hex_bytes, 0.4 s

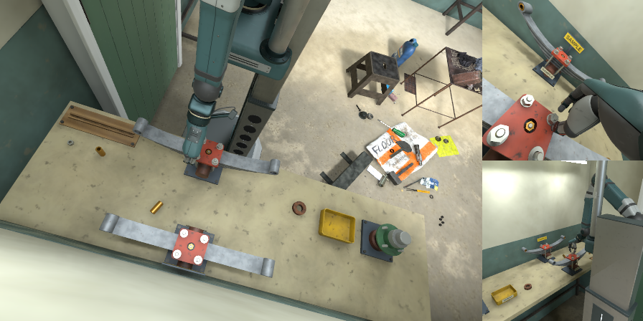R 1 721 296, 0 100 0, -31 0 -95, 13, tips 12 26 125, 15 64 126, 7 43 74. Base. Camera 866, 19 91 37, 98 -21 0

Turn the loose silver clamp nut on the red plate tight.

8046D17FC8097FA7F9E8D800800800800800800800800800800800800
